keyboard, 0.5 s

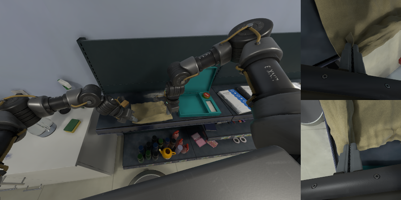R 113 529 361, -1 100 1, -28 -2 96, 2. L -94 544 314, 54 84 10, 82 -49 -30, 2. Base. Head -13 49. Camera 578, 0 75 66, 100 0 0

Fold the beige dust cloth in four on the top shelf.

R> d4 f21 s32 i7 e7 j1 x2 L> d3 f9 s20 i1 e3 j1 x2
